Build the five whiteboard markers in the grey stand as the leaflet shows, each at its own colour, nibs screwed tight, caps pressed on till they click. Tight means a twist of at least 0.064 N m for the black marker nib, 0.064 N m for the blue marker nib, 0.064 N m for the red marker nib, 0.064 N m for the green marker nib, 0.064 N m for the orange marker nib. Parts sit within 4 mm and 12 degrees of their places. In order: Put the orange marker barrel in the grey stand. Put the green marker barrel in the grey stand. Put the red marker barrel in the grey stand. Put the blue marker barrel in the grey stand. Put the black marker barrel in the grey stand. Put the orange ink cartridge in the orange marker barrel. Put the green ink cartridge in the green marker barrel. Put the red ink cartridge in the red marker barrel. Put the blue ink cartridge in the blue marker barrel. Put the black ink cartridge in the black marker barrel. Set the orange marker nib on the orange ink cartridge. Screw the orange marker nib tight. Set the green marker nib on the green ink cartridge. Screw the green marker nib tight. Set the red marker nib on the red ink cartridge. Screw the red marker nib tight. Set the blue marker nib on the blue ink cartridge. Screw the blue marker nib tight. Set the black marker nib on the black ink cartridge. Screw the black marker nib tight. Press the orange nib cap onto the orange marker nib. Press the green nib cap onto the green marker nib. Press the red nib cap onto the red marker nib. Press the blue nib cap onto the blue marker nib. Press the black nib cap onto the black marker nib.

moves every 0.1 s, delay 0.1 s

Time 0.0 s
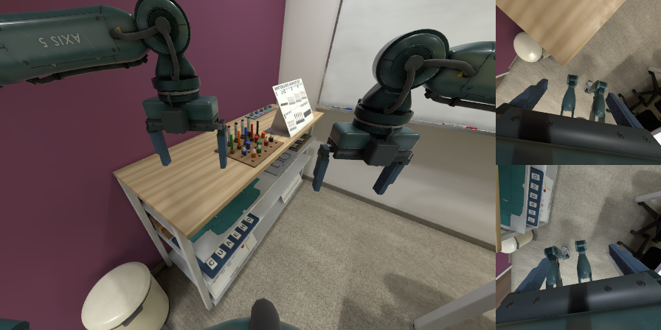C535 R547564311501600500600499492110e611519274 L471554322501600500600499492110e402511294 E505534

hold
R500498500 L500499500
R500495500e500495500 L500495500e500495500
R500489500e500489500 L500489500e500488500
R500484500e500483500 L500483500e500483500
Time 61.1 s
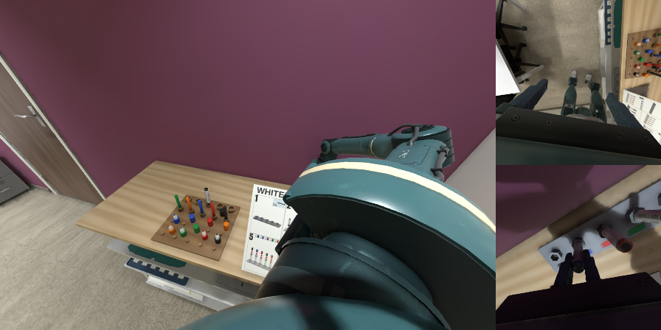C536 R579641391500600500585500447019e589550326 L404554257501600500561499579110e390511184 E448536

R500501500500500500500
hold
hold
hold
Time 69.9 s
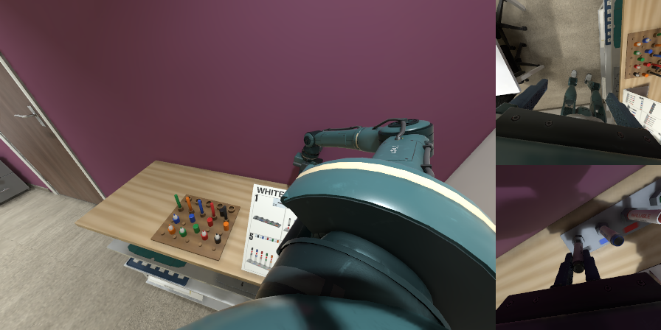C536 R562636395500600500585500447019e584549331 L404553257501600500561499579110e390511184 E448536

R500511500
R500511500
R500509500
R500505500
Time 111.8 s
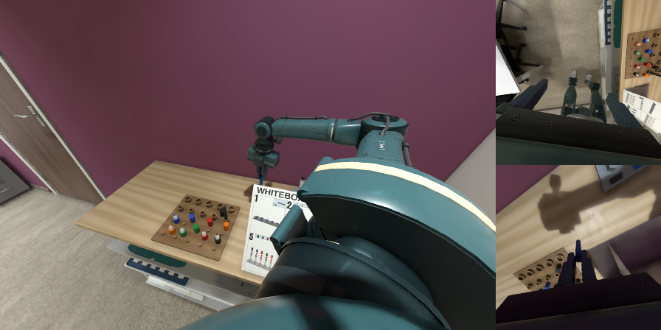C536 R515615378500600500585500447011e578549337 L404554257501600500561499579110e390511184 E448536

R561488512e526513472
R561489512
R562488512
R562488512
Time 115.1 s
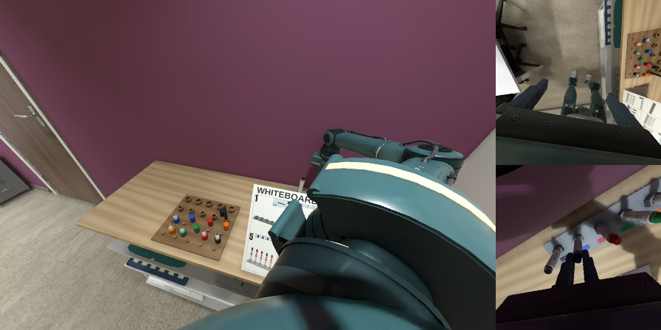C536 R579631391500600500585499447020e593558320 L404554257501600500561499579110e390511184 E448536

hold
hold
R500495500
R500487500
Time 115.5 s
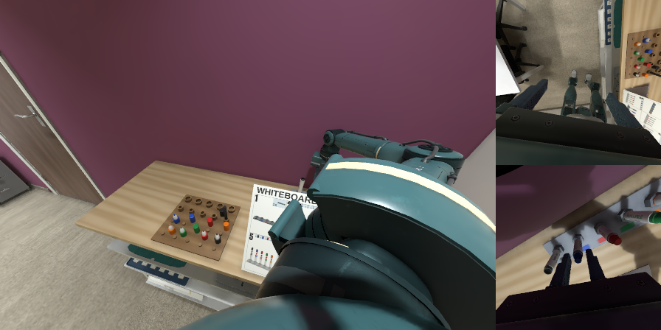C536 R579631391500600500585500447028e593558320 L404554257501600500561499579110e390511184 E448536

R495475499
R487461498
R472460496
R455472493e497498505
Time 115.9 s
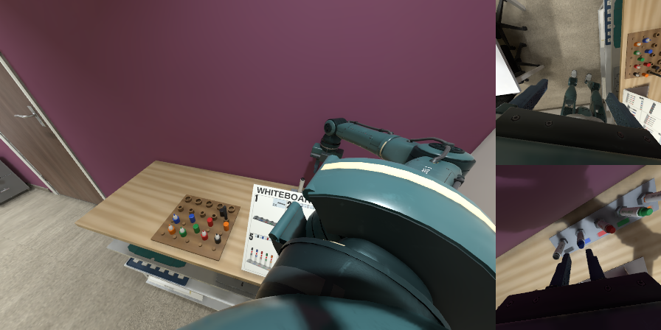C536 R575618391500600500585500447028e594556318 L404554257501600500561499579110e390511184 E448536

R443487492e492500512
R439499492
R438507492
R438509491
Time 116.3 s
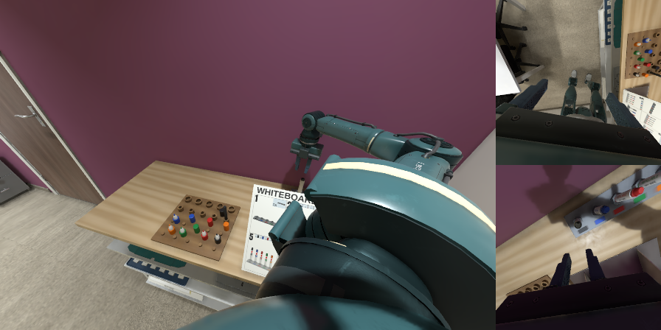C536 R554613388501600500585499447028e591555322 L404554257501600500561499579110e390511184 E448536

R438509491
R438509490
R438509488
R439509486
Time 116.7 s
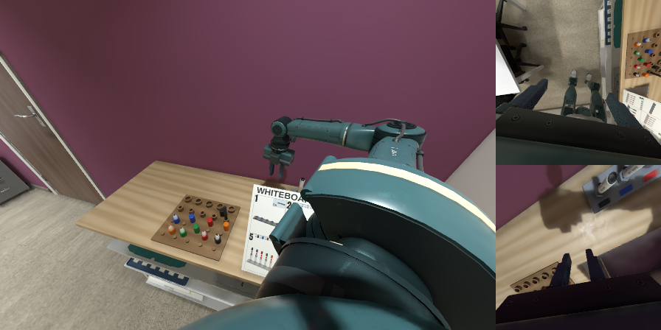C536 R527617384501600500585499447028e582551333 L404554257501600500561499579110e390511184 E448536

R440509484
R441510481
R443510475e461492520
R447509469e461492517
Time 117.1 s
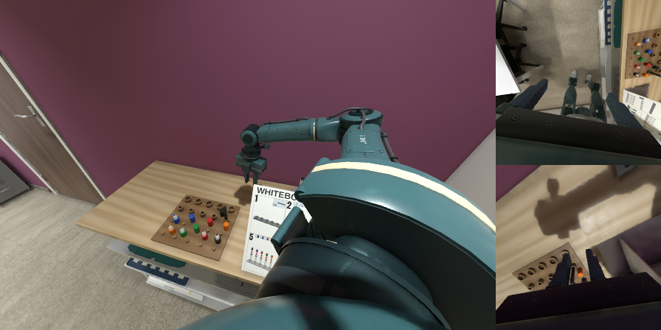C536 R498623375501600500585499447028e566547344 L404554257501600500561499579110e390511184 E448536

R452510465e463494514
R457513463e463498512
R468516471
R484517484
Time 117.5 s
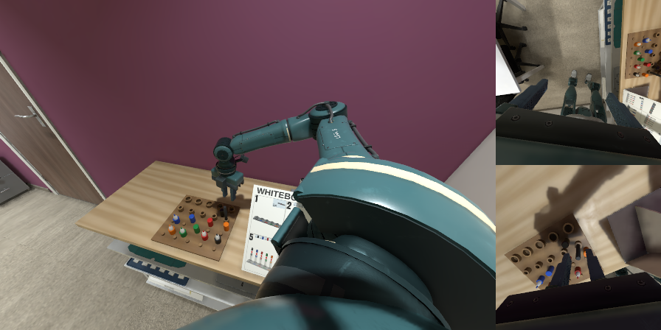C536 R480627362501600500585500447028e549545351 L404554257501600500561499579110e390511184 E448536

R495514495
R499507499
hold
hold
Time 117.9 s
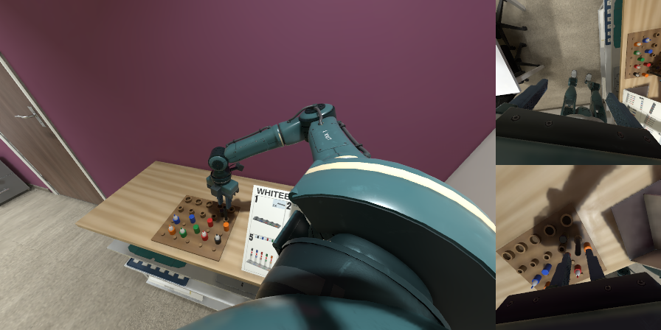C536 R475633357500600500585500447028e544547352 L404555257501600500561499579110e390511184 E448536

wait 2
R499505500
R498511499
R499514499
R500513500
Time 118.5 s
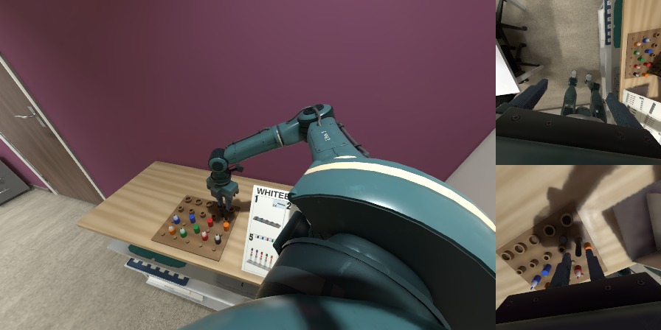C536 R475635357500600500585500447028e543548353 L404554257501600500561499579110e390511184 E448536

hold
R500502500
hold
R500500500500500500480
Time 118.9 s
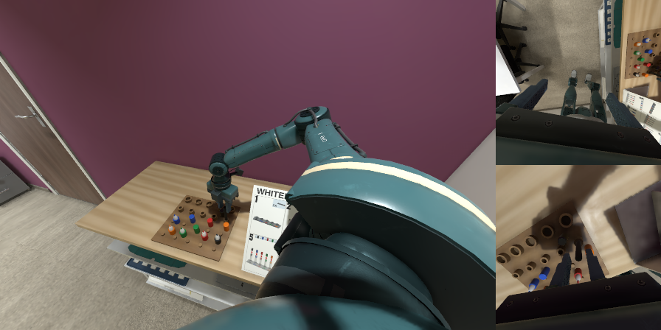C536 R475639357500600500585500447028e542549353 L404554257501600500561499579110e390511184 E448536

hold
hold
hold
hold
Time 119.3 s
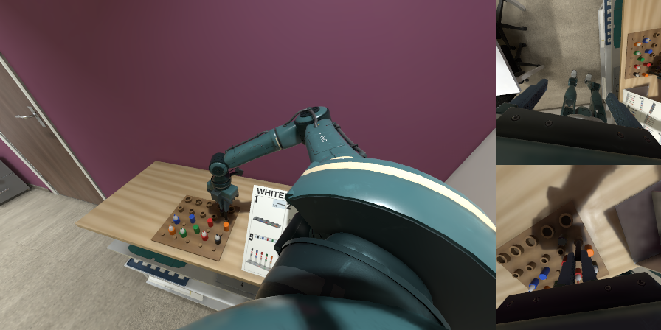C536 R475639357500600500585500447012e542549353 L404554257501600500561499579110e390511184 E448536

hold
R500500500500500500497
R500500500500500500497
R500500500500500500505
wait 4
R500492500500500500504
R502483501
R507470505
R516462512
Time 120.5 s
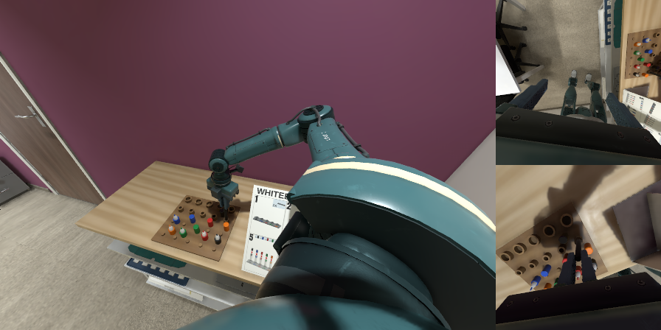C536 R476634357500600500585500447011e543548352 L404555257501600500561499579110e390511184 E448536

R530466522
R542477530
R549484531
R552486528
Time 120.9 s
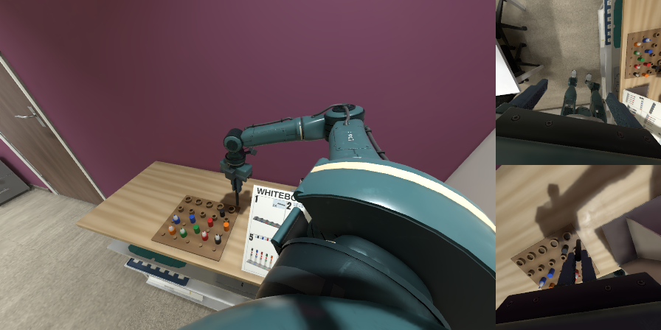C536 R490621368500600500585500447011e558546348 L404555257501600500561499579110e390511184 E448536

R554487525
R555487523e535510477
R556487522e532512476
R557487520e527513476
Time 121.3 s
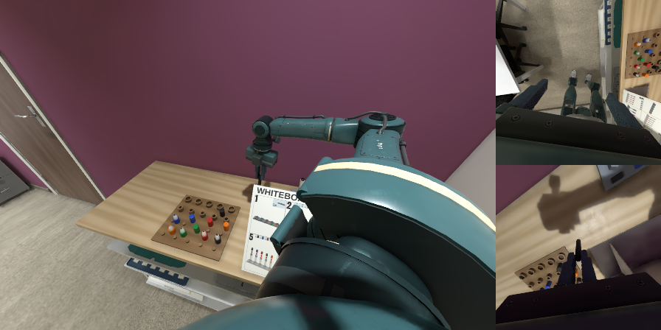C536 R513614379500600500585500447011e574548339 L404554257501600500561499579110e390510184 E448536

R556487519500500500500e523511479
R556488519e518509482
R557488519e515509483
R556488519
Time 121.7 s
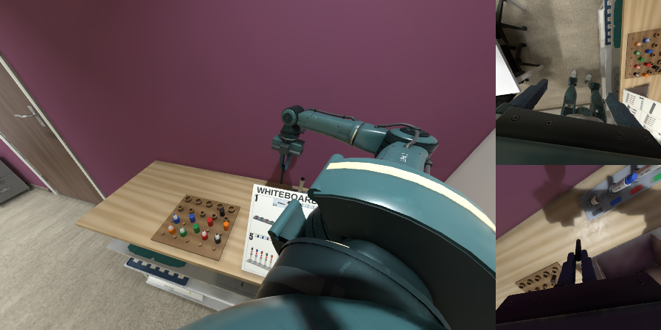C536 R535609386499600500585500447011e585553330 L404554257501600500561499579110e390511184 E448536

R554491518
R549496516
R532504511
R515510506
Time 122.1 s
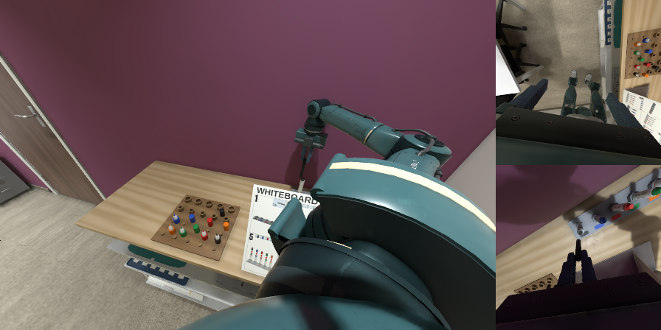C536 R560605394499600500585500447011e589555325 L404554257501600500561499579110e390511184 E448536

R504509502
hold
hold
hold
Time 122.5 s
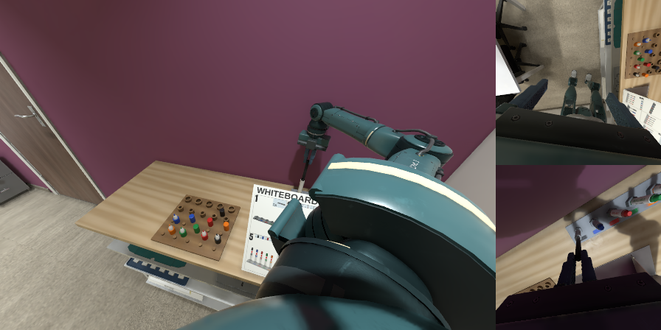C536 R562608395500600500585500447011e589555325 L404554257501600500561499579110e390511184 E448536

hold
R499504501501500499500
R499509502502500499500
R500513501
R501517501e500504499
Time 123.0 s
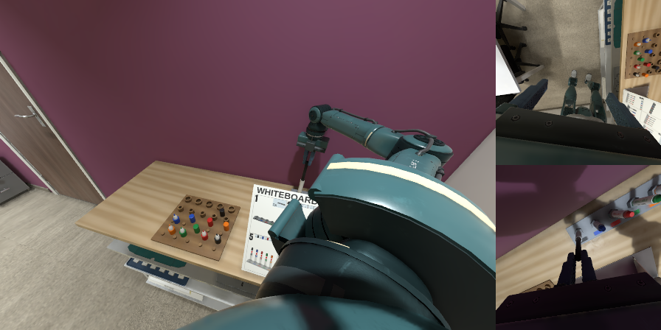C536 R562611396501600502585500447011e589555325 L404554257501600500561499579110e390511184 E448536

R501525501
R500532500
R500533500
R500530500
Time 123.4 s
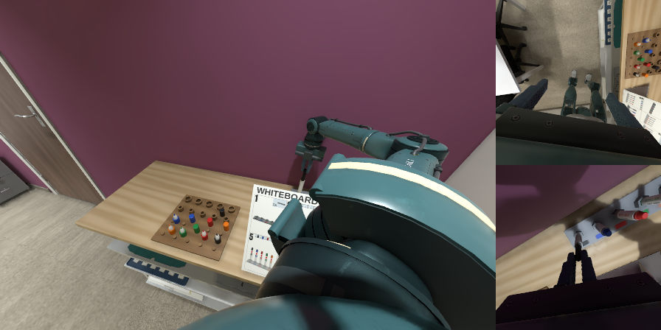C536 R562622396501600501585500447011e589556325 L404554257501600500561499579110e390511184 E448536

R500522500501500500500
R501514500
R500506500
R500502500
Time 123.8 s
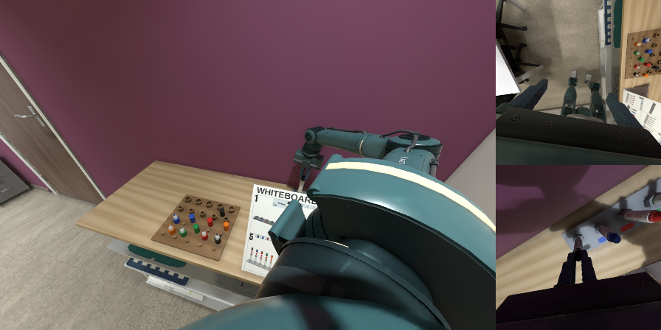C536 R562631396501600502585500447011e587555327 L404554257501600500561499579110e390511184 E448536

hold
hold
R500501500500500500517
hold
hold
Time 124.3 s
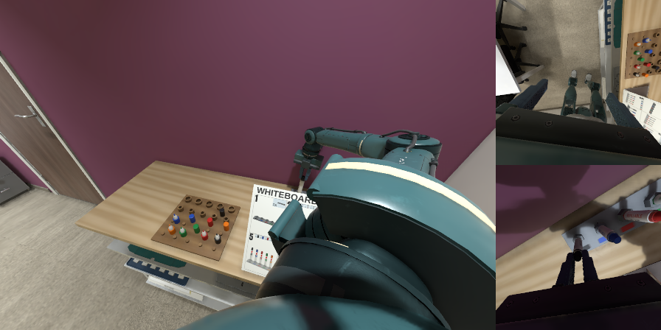C536 R562631396501600502585500447019e587555327 L404554257501600500561499579110e390511184 E448536

hold
hold
hold
R500495500
R500488500
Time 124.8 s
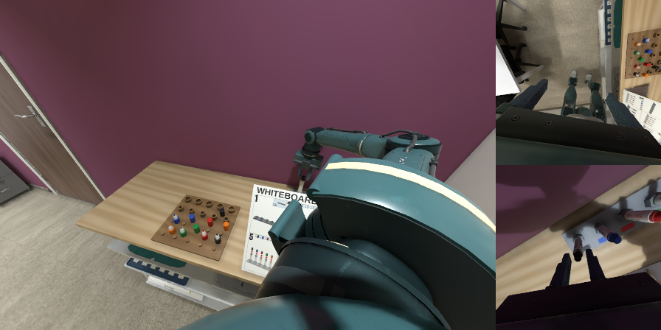C536 R562631396501600502585500447028e587555327 L404554257501600500561499579110e390511184 E448536

R494477499499498500500e502503497
R483465498499495500500
R466465496500491500500
R451477493500487499500
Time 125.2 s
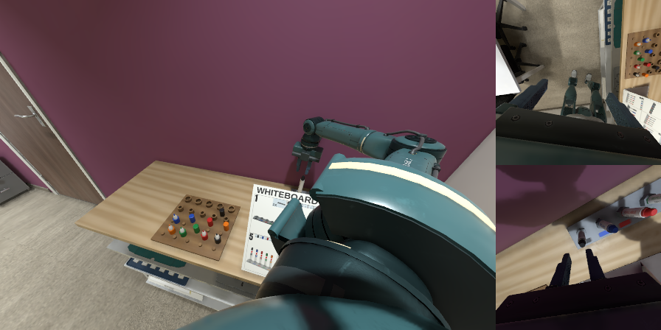C536 R557619395501600502588500452028e588556326 L404554257501600500561499579110e390511184 E448536

R442489492500485500503
R440498491499484500500
R440502491499484500500
R439502490500484501500
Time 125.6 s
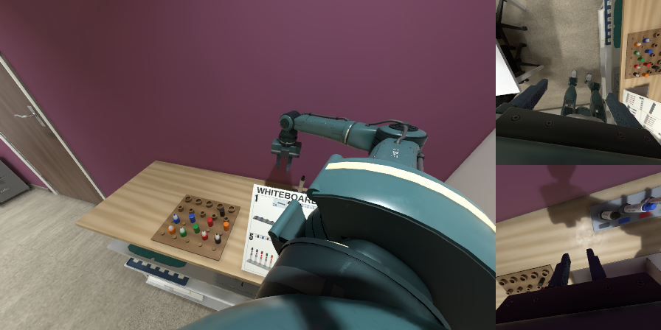C536 R532615391501600502596499473031e582552333 L404554257501600500561499579110e390511184 E448536

R440502488500484501500
R441504485500484500500
R442506483500483500500
R442507481500483501503e462488519
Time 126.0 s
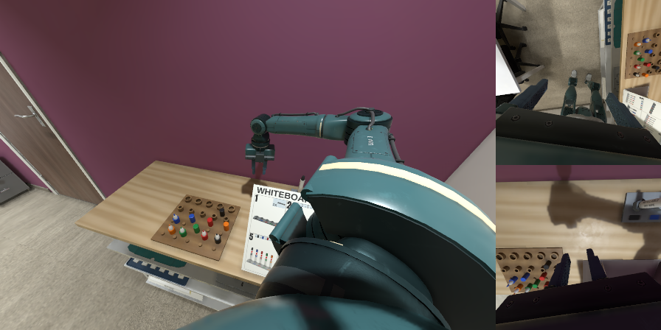C536 R506617386501600502600499497031e569547343 L404554257501600500561499579110e390511184 E448536

R443508479500484501500e460488517
R444510478500484500500e455491516
R445512476499484500500
R445513475499484500500
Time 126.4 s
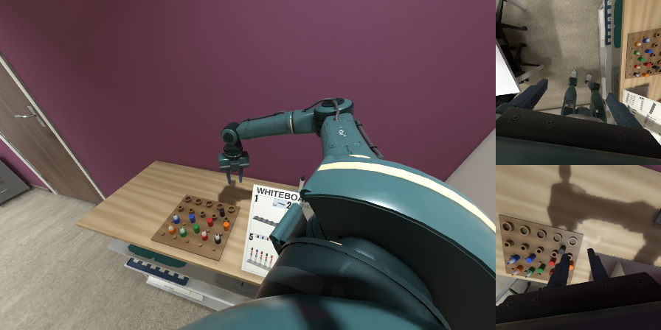C536 R482621376500600501598499522034e551543350 L404554257501600500561499579110e390511184 E448536

R446515473500484501500
R446517472500484501500e448504504
R446518472500484500503e445505500
R446519472500484500500e446509496
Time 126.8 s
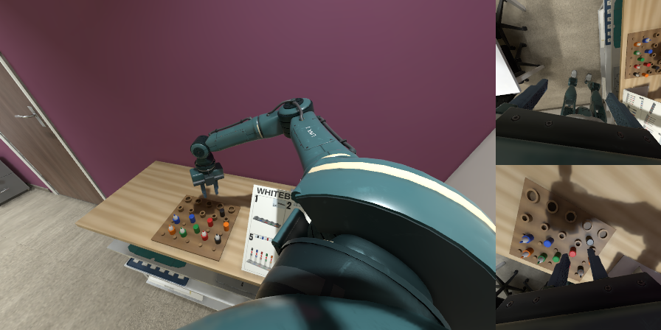C536 R458629364500600500589500545034e530544354 L404554257501600500561499579110e390511184 E448536

R446519472500484501500e447512492
R447519472500484501500e447513487
R449520473500484500500e447516482
R452521474500485500500
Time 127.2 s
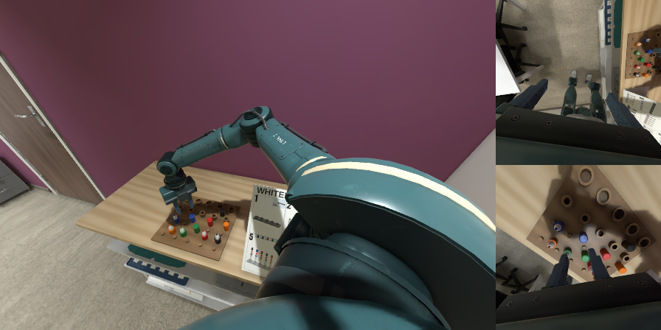C536 R435637352500600500576500565037e505548350 L404554257501600500561499579110e390511184 E448536

R463521480500489501500
R481520490500494501500
R494513498
R499506501
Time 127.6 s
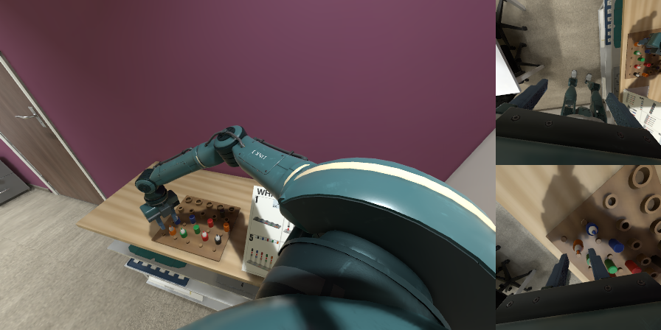C536 R422647345500600499566500575037e490558342 L405555257501600500561499579110e390511184 E448536

hold
R500500500501500500500
hold
hold
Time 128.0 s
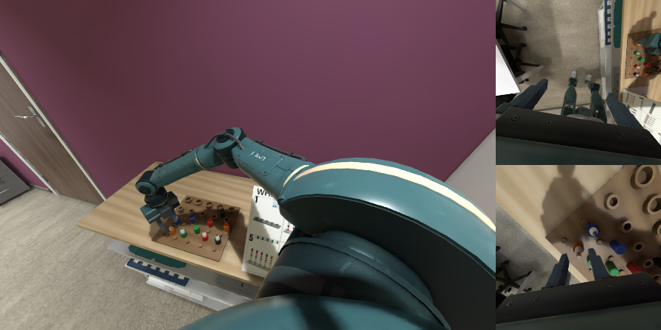C536 R422648345500600500566500575037e489559342 L404555257501600500561499579110e390511184 E448536

hold
R500505500
R501511500
R501519499
R500523500
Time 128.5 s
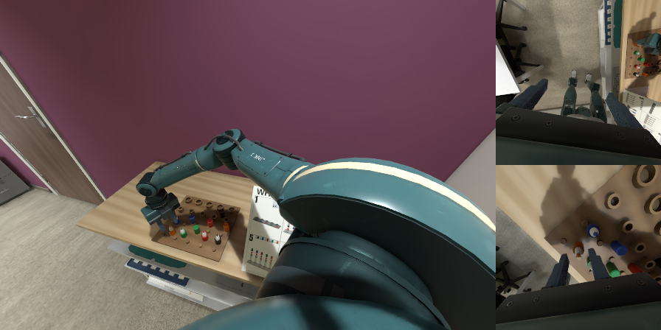C536 R422650345500600500566500575037e489560341 L404555257501600500561499579110e390511184 E448536

R500521500
R500514500
R500507500
hold
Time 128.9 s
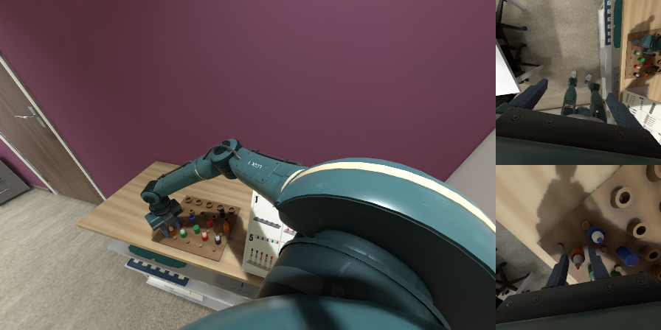C536 R422658344500600500566500575037e487566339 L404555257501600500561499579110e390511184 E448536

R500500500
R500500500500500500482
hold
hold
hold
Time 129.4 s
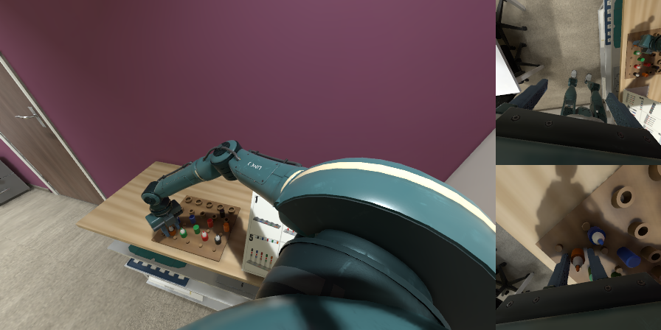C536 R422659345500600500566500575029e487566339 L404555257501600500561499579110e390511184 E448536

hold
hold
R500491500500500500495
R501479500
R507463504500499500500e513473514
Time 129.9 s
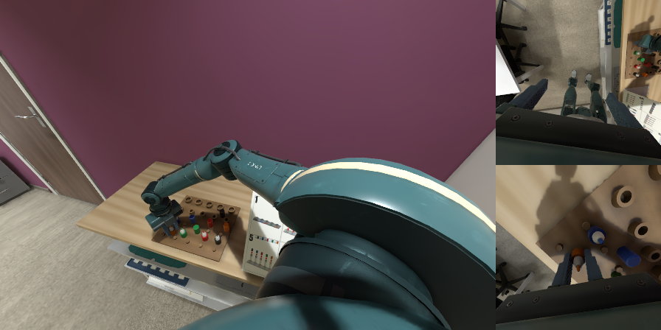C536 R422658344500600500566500575024e487565339 L404555257501600500561499579110e390511184 E448536

R516453508500497500500e522465519
R531456516499495500500
R545467523499493499500
R553479529499492499500
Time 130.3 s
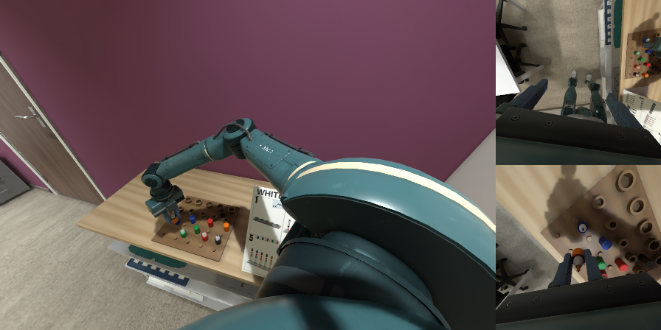C536 R427642347499600501564500577023e498553347 L404555257501600500561499579110e390511184 E448536

R557489531500491499500
R558494531500490500500e555492510
R559495530500490500500e553493506
R558495530500491499500e553496501
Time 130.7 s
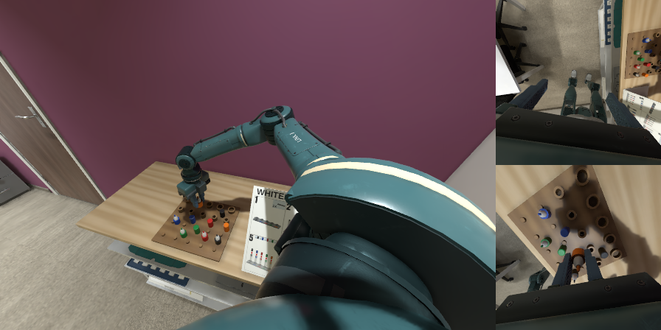C536 R453634361499600500552500586023e522548353 L404555257501600500561499579110e390511184 E448536

R559496530500491499500e551499497
R559495527500490500500e551499494
R561494524500490500500e551500489
R562495520500491499500e550502486
